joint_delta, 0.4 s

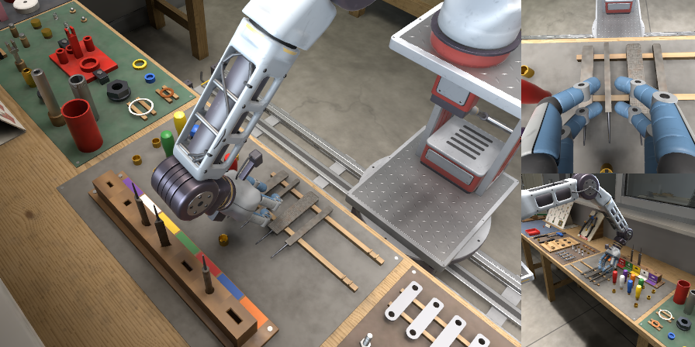R joints 7 71 71 -5 78 -95, 718 -89 50, -64 -1 -77, -1 100 0, 17, tips 18 -16 146, 18 16 146, -18 16 146, -18 -16 146. Torso joints 532. Camera 1086 286 786, -44 -45 -78, -72 69 0

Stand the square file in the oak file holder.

R500519492500487496489t500506500i500494500m500494500r500506500
